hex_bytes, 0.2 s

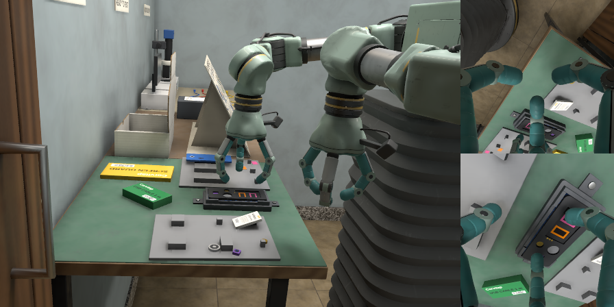R 49 317 878, 0 100 0, 8 0 -100, 77, tips 0 -53 147, 37 22 145, -37 22 145. L 189 270 648, 0 100 0, -40 0 -92, 36, tips 0 26 133, 22 -13 133, -22 -13 133. Base. Camera 1235, 2 29 96, 100 -7 0

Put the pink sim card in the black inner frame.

85A73981A8007FE52A97180083E80079F7D679A8617CF79A800800800800800800BFD800800800800800800800800800800800800
